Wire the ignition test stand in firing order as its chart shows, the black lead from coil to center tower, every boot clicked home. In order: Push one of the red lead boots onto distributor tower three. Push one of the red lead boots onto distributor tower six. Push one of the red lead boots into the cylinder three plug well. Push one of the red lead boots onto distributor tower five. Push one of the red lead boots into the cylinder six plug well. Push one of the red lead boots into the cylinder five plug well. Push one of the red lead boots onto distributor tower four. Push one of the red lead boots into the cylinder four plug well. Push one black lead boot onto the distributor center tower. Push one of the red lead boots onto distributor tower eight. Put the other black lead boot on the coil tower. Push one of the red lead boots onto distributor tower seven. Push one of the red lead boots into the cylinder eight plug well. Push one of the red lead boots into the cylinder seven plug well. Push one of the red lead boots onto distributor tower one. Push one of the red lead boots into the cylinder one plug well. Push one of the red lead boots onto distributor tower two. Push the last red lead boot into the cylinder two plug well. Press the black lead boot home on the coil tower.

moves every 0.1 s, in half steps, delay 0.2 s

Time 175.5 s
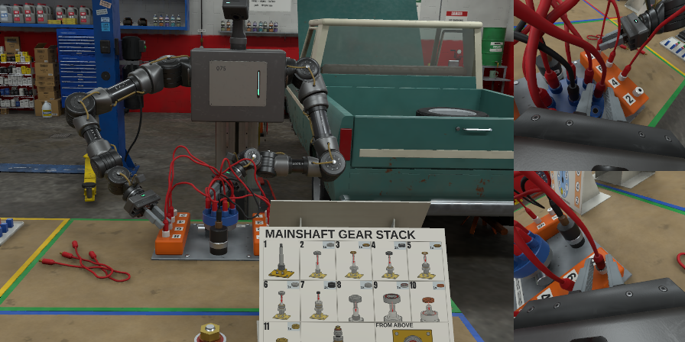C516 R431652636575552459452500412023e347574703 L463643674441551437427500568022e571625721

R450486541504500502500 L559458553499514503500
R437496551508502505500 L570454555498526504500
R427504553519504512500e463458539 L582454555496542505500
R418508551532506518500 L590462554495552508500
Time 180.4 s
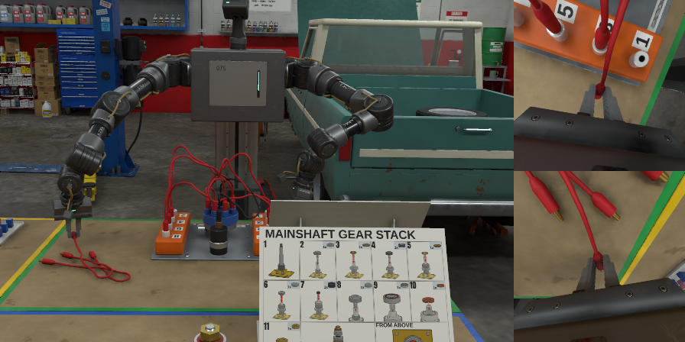C516 R357666643488595528408500461015e382570676 L530662676469595496488500599015e605571695

L500500500
hold
hold
R499482503 L500492500
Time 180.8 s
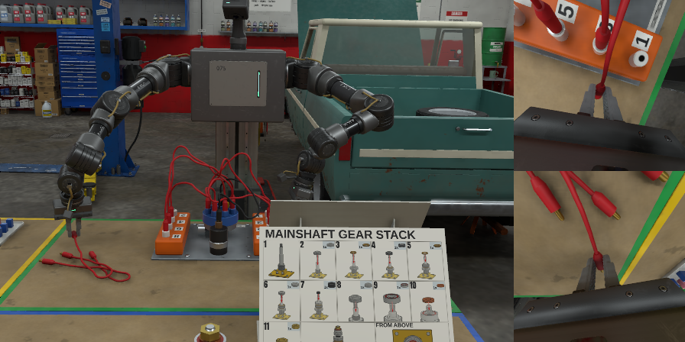C516 R357666643488595529408500461015e382570676 L530663675469595496488500599015e605571695

R500462500498502497500 L500486500
R500444500496512486500 L500480500
R499434503493522474500 L500476500
R498418504491532459500 L501470497
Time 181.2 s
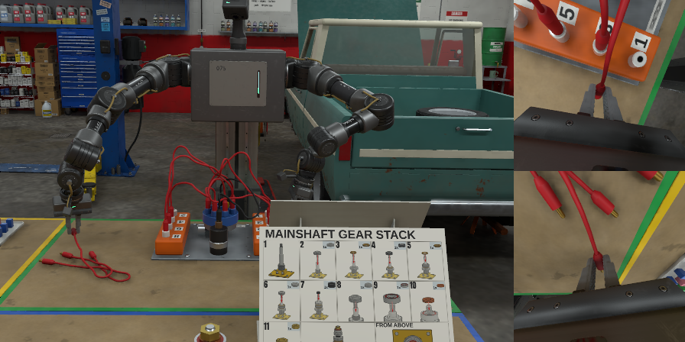C516 R357661643490596528408501462015e375563677 L530661675469595496488500599015e605569695

R496406505489540448500e420444542 L501468497e505474492
R495396503491546440500e429442544 L501464497
R496392505494546438500e446454538 L502460496
R499388506499544437500e456462535 L504456495
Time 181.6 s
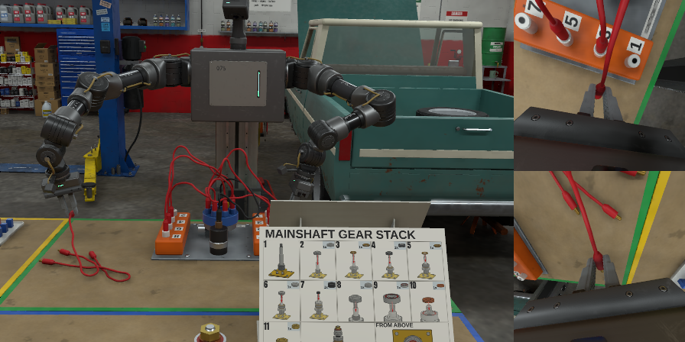C516 R357643643526595519405529485015e359551685 L531654675469595496488500599015e606564694

R499386506500542436500e463474532 L506452491
R498386508502538435500e467484534 L507448489498500501500
R498388508504536434500e456488546 L507446489498498504500
R499388510507534432500e444492561 L506446487499496506500
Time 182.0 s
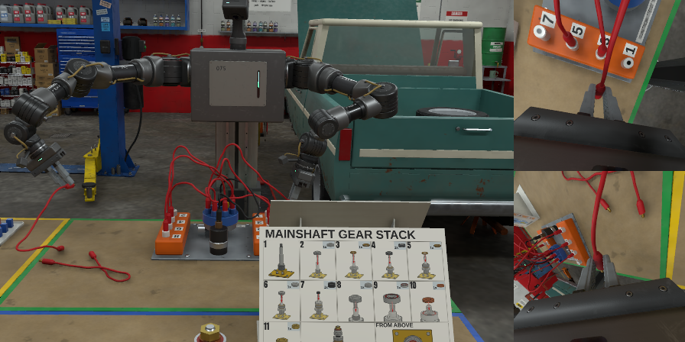C516 R356620644568573503427568511015e351545693 L531645673469595496488500599015e608557694

R501386513508530434500e442494574 L506444482497494507500
R503388517508522448500e443486575 L506446480495492510500
R509388518506514464500e448476579 L508446479494492513500
R520390521497506480500 L509450476494490513500
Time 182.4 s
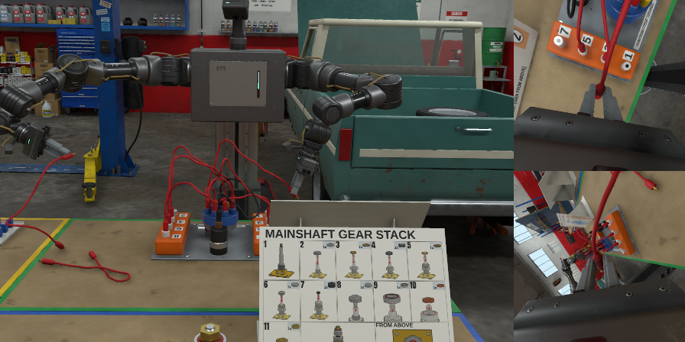C516 R356596647593536487469591528015e339542707 L533633670465594493484502599015e612551697

R529400524490500495500 L506454472492490514500
R537428526478496502500 L505462474492490514500
R542454526469494507500e467526575 L501472476494492513500
R543474527463492509500e467540584 L498478478496492512500
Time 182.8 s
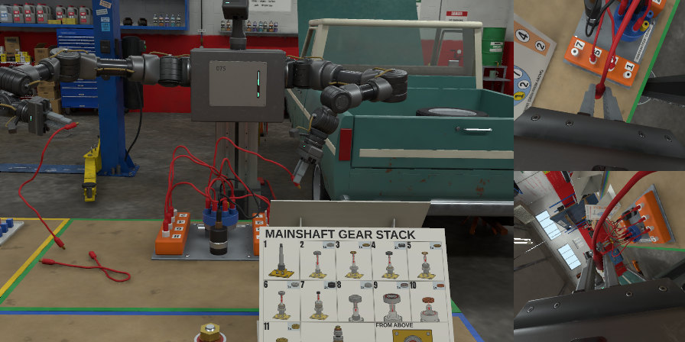C516 R361574651595524482481595525015e331538722 L534622665457589485477505597015e618548703

R544492529460492511500 L496482479496492512500
R552504531457494510500 L495486480496492512500
R569522539452492513500 L496490479494492513500
R584542551447490514500 L496494479492490514500
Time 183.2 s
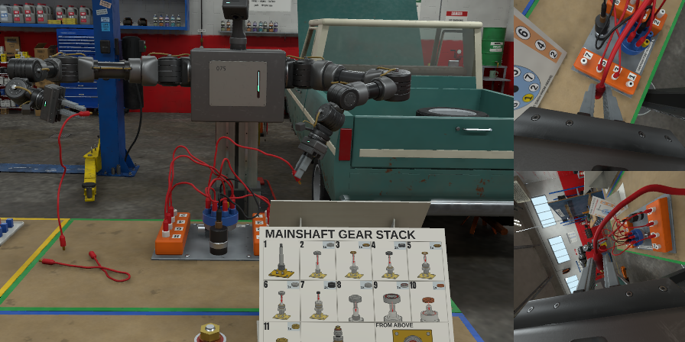C516 R370571657595526481473596498015e325545740 L533618660450584480471506595015e620549706

R590562557445490513500 L492500476493490516500
R590574557445490513500 L490506476493490516500
R587582552446488515500 L490512476494490518500
R583588547445488518500 L488520477494490518500
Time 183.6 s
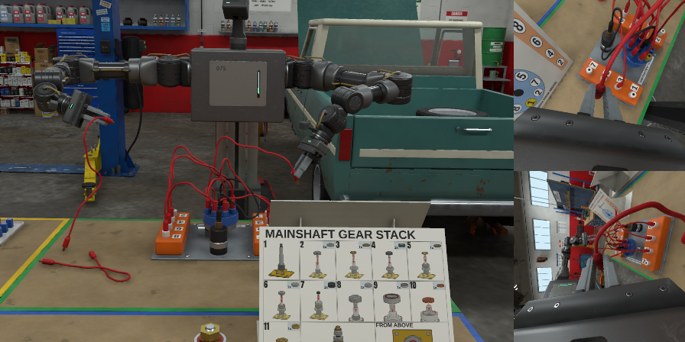C516 R388580668593528477465585460015e323545754 L532617655443578473464506593015e622553708

R582588545445488518500 L486530473494492518500
R587590545445486518500 L482538471494492518500
R589588541446486519500 L482542471494490518500
R590588536447486521500 L481544474493490516500
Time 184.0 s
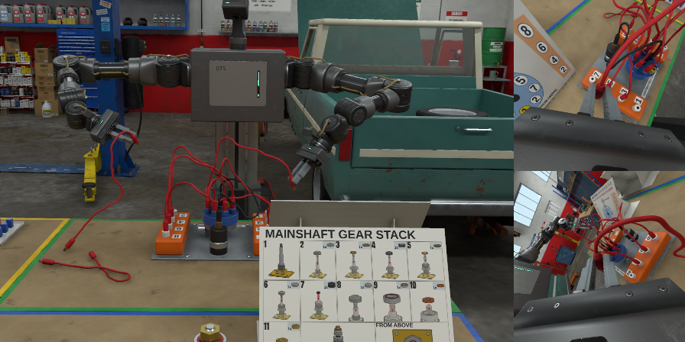C516 R406598678592529474461557428015e323547752 L529622650436569466457505590015e622561710

R593584532449486520500 L482544476495492515500
R598582529451486519500e520556422 L481542477496492517500
R601576522460490515500e530566413 L480538479495494515500e483538496
R606568514471496514500 L481534481496494512500
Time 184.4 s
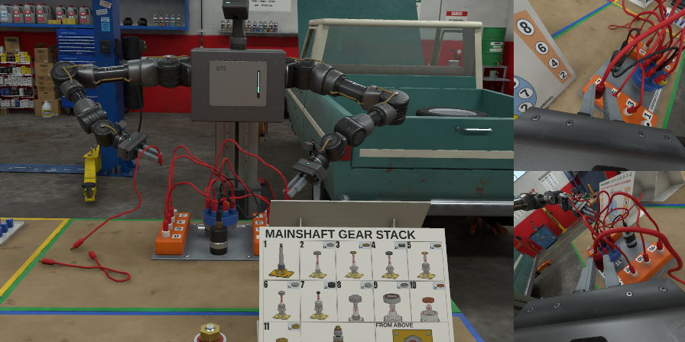C516 R426615685590531471464519409015e326557739 L525632644431560460451502587015e619572710

R614558509484510508500 L479528482498496508500
R620546503495528503500 L481524484499498506500
R617532495498544501500 L480520487
R606520486500552500500e617672477 L483518487499498503500
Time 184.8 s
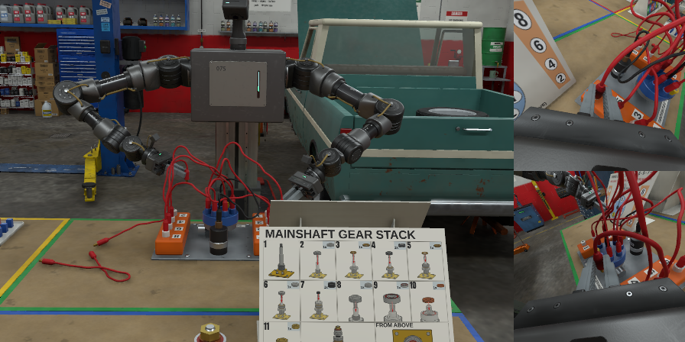C516 R449629687587532463461499408015e337578722 L521639640428554456448500585015e615578708

R588516478502546499500e619650490 L484514489
R569512471502530499500e599604493 L485510491
R547508466500514500500 L486506492
R528504466500506500500 L489506493
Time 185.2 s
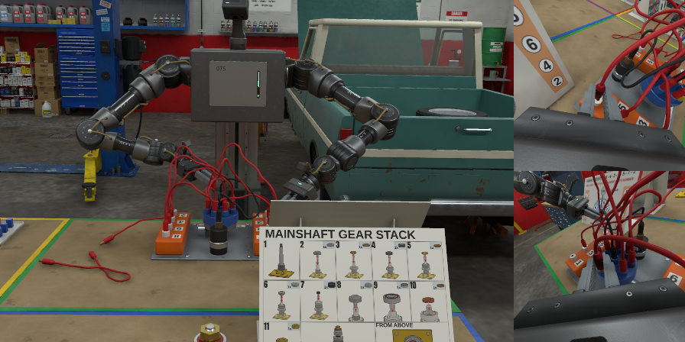C516 R470633683572532438435500424015e360607717 L517642637427552455447500585015e611581706

R514502477 L492502495
hold
hold
hold
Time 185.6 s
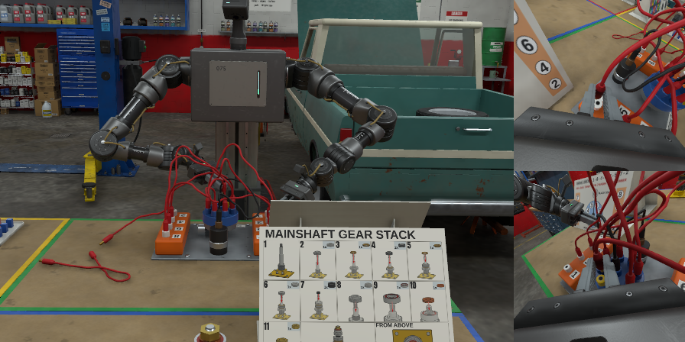C516 R475634677569532435431500427015e364609714 L515643635428552455447500585015e609582705

hold
hold
hold
L500500500
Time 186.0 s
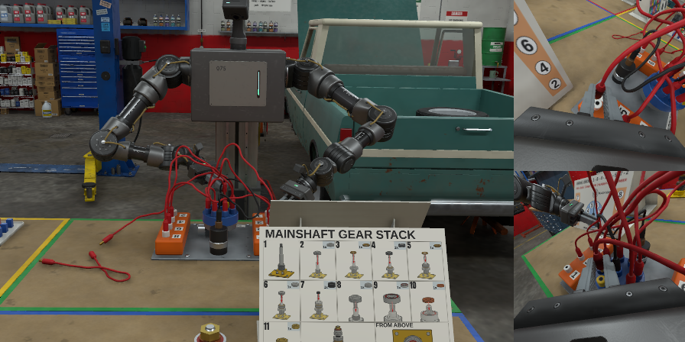C516 R475634677569532435431500427015e364609714 L515643636428552455447500585015e609582705

hold
hold
L500500500
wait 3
R507514507496500498500 L498512508
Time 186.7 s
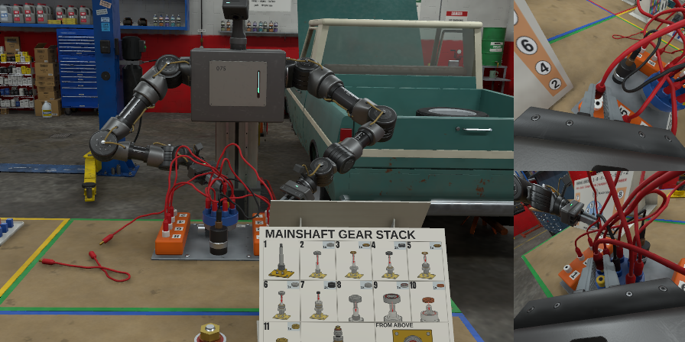C516 R475634677569532435431500427015e364609714 L515643635428552455447500585015e609582705

R511526514495500496500 L495524515
R507526512 L496524512
R503518505 L499518506
R500516500 L500514500
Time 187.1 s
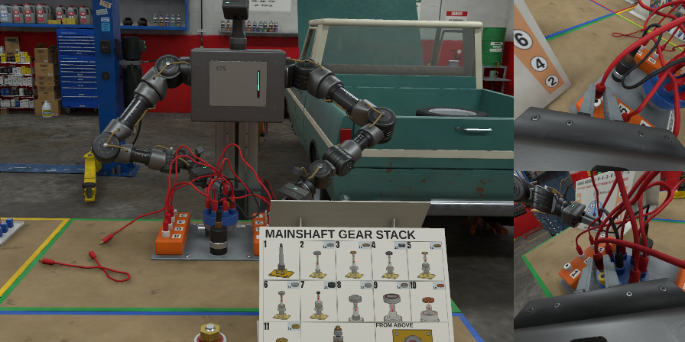C516 R477638679569529434431500427015e366612717 L514647637428552455447500585015e609584705

R500512500 L500512500
R500510500 L500512500
R500512500 L500512500
R500514500 L500512500
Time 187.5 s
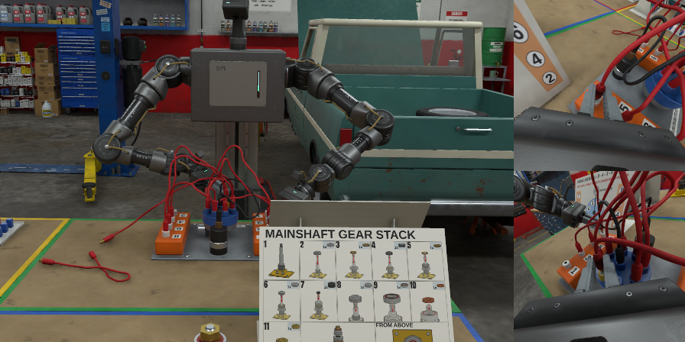C516 R477641679569530434431500427015e366613718 L514650637428552455447500585015e608586705

R502516499 L500512500
R502518499 L500512500
hold
L500508500
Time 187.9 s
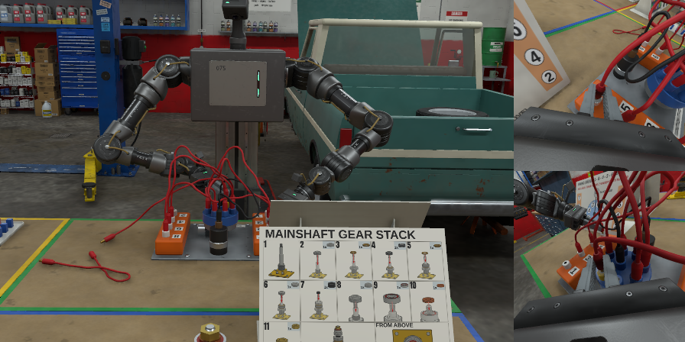C516 R477641679570527434431500428015e367613719 L514651637428552454447501585015e607587706

hold
R502502499500500500500
R502504499
R502510499 L500508500502500499500
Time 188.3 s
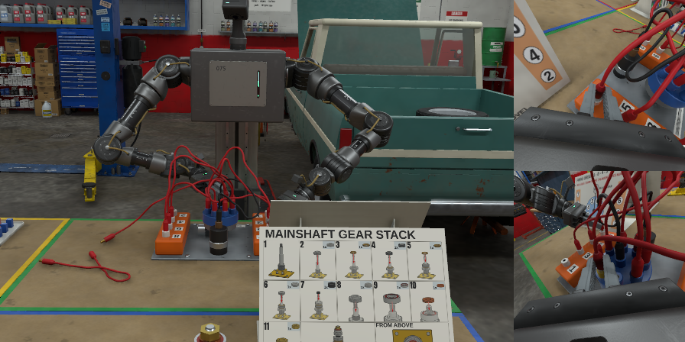C516 R477643679569529434431500427015e367614719 L514652637428552455447500585015e607587706

R502516499502500503500 L500514500502500496500
R502522499 L500520500
R502526499505498504500 L500524500
R501524497 L499524498
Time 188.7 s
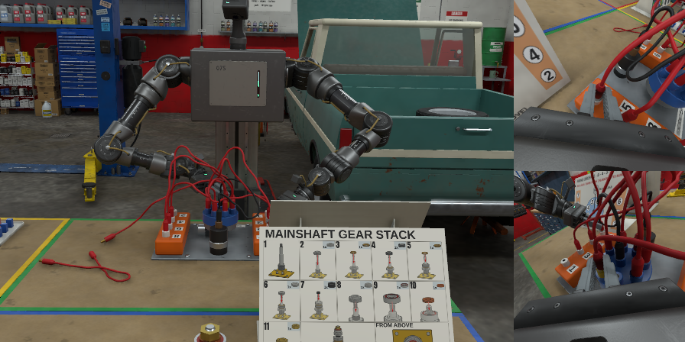C516 R477643679569528434431499428015e367614719 L514652637428553454447501585015e606587705

L499522498505500497500
hold
R502518499
R502516499e505498492 L500514500
R502508499502500503500e503498493 L500506500502502499500
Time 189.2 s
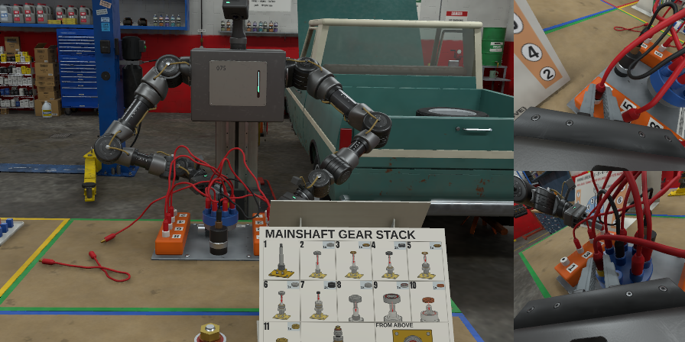C516 R477644679570528434431500427015e367614719 L514654637428553455447501585015e606588705

R500498500 L500496500
R500496500501500502500 L500494500501500502500
hold
R500496500 L498494501500500500500
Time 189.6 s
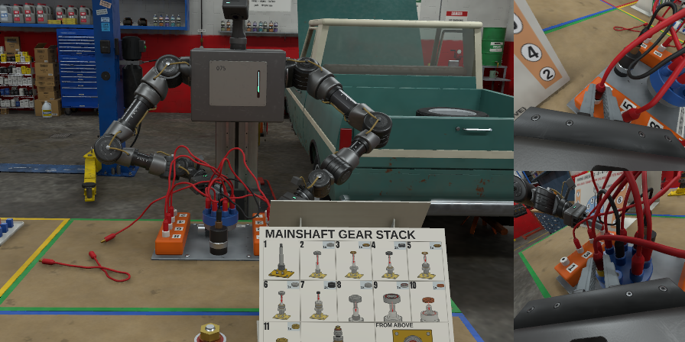C516 R477644679570529434431500427015e367613718 L514654637428553456448500585015e606588705

hold
hold
R500504500 L500504500
R500510500 L498510501
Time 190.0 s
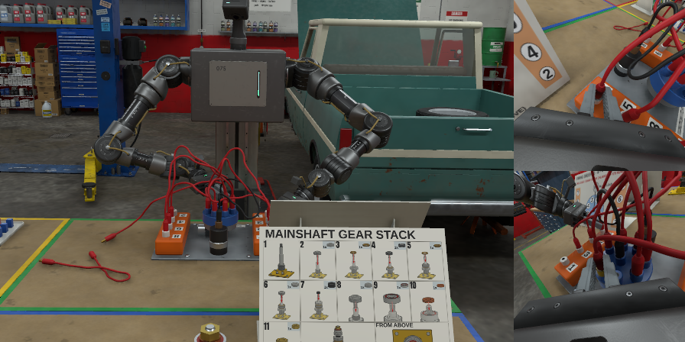C516 R477644679570530435431500427015e367613718 L514654637428554456447500585015e606587705

R500508500 L498506501
R500502500501500502510 L500502500500500500510
R502502499503500501507 L500502500503500501507
hold
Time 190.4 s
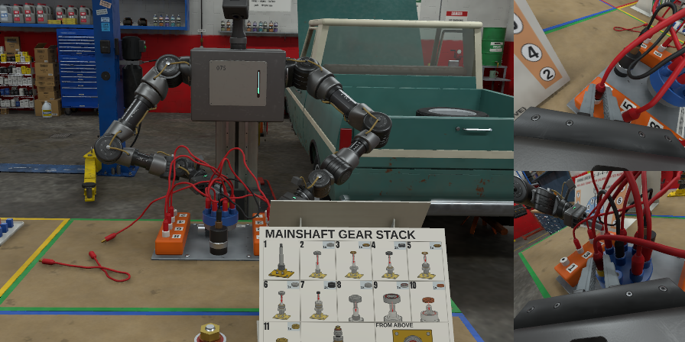C516 R477644679570528434431500427015e367614719 L514654637428553455447501585015e606588706

L499500503500500500500
R498498504
R487490513 L508494505
R473482524 L511488507
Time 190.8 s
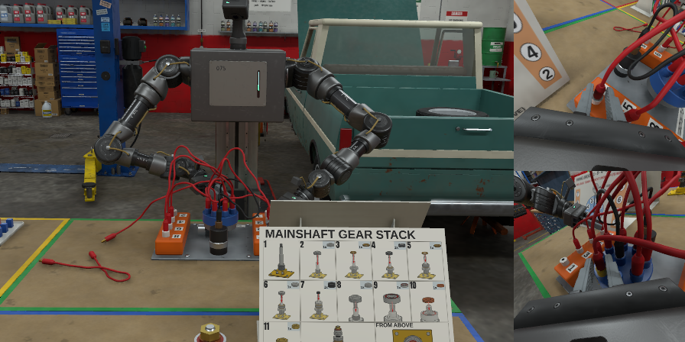C516 R477644679570529434431500427022e367614719 L514653637428552455447500585022e606588705

R458472535500498500500 L515484509
R448464542500494500512 L516484514
R438456541500480500500 L521484515
R432452535498464501500 L525482513
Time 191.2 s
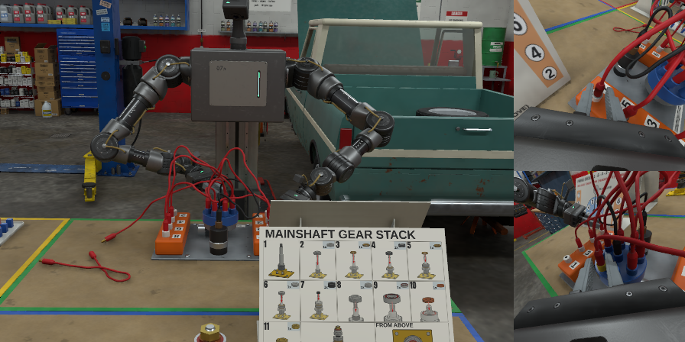C516 R470640685570529435432500427022e358609724 L516651639428553455447500585022e610586708

R425452528500452500500e394340493 L529480513
R418456523500448500500e406336509 L535478514500502500512
R412470514503460501500 L540476515
R410486507502476503500 L546474516499504503500
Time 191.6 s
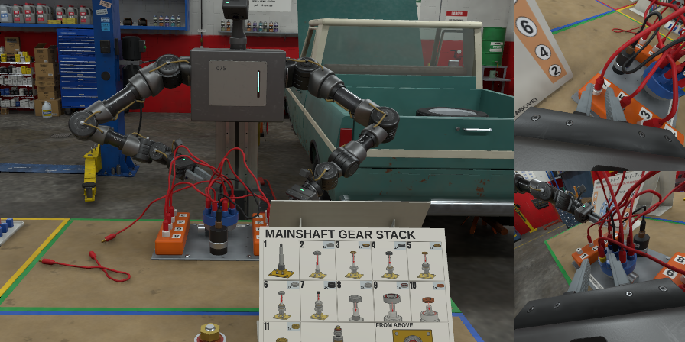C516 R455629692585529456454499411034e337579724 L522647642428553455447500585022e615582712

R401498489496488517500 L547470518499508506500
R390506472491494531500 L549468514499510506500
R390514455487492548500 L551470513497512507500
R391520445484488562500 L552472512496516509500
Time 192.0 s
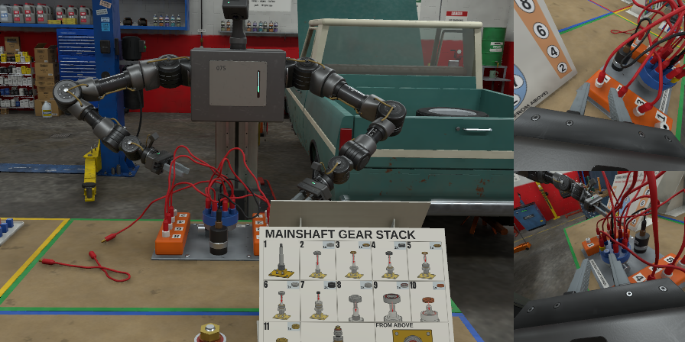C516 R435627692588536469468495405034e327561736 L531641645425551458451500587034e622576717

R394526439484484569500 L550474512497518511500
R396532435486480572500 L549474510496520512500
R403538431491476572500 L544476510496520512500
R405544427493474572500e524492417 L541478510496518512500
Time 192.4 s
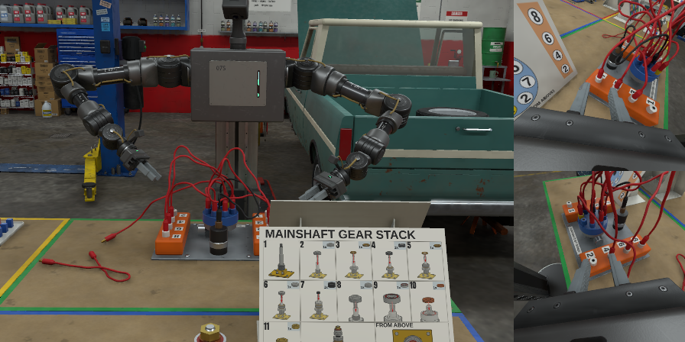C516 R412631681568567470485473405034e325553739 L542635648417545466461499592034e627572722

R413554429498472572500 L536484508495516510500
R420562432502470572500 L536488508496514509500
R432570441507468571500 L533490508498512508500
R449572452511468566500 L528492506497510507500
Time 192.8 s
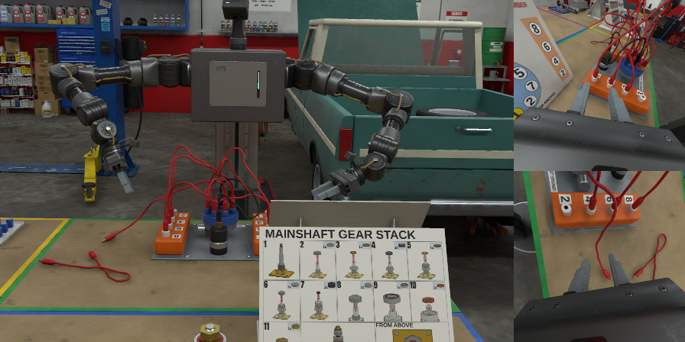C516 R393642667532592477519470406034e332553719 L551631650410536475473500596034e628570724

R466570465513470558500 L523500507498506504500
R479564478511476548500 L519506507499504503500
R488552489507486531500 L510512505
R497540495504492514500 L504512502
